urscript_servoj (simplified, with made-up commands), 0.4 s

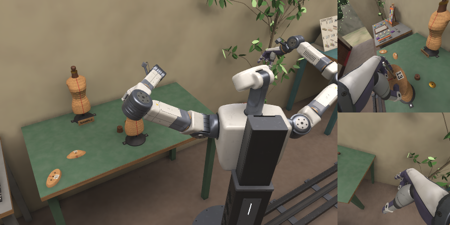R joints 125 52 -101 86 118 -66 23, 587 -206 1122, -11 35 -93, 94 33 1, 64, tips 15 -7 125, 15 101 125, 6 44 74, -10 40 66, -21 39 60. L joints 33 128 -24 127 86 -99 140, 300 557 1042, 27 17 -95, 49 -87 -1, 30, tips 16 -16 108, 16 -78 109, 6 -45 63, -10 -42 56, -22 -42 51. Torso joints 567. Base. Camera -950 385 1889, 81 -1 -59, -1 -100 1
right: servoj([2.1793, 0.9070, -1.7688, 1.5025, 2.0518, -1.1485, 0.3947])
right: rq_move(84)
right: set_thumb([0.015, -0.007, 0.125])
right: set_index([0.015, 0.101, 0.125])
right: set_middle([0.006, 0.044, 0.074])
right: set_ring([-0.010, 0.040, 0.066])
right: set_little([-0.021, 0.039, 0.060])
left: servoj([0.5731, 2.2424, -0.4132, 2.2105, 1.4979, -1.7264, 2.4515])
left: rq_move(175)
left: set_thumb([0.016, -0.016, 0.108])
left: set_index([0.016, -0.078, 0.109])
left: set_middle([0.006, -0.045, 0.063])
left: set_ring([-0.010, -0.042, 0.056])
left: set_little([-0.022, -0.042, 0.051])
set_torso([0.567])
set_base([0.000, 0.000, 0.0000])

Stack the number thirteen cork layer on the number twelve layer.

left: servoj([0.5734, 2.2387, -0.4241, 2.2173, 1.4907, -1.7210, 2.4595])
left: rq_move(216)
left: set_thumb([0.016, -0.021, 0.107])
left: set_index([0.016, -0.074, 0.108])
left: set_middle([0.006, -0.044, 0.063])
left: set_ring([-0.011, -0.042, 0.057])
left: set_little([-0.021, -0.042, 0.051])
set_base([0.000, 0.000, 0.0002])
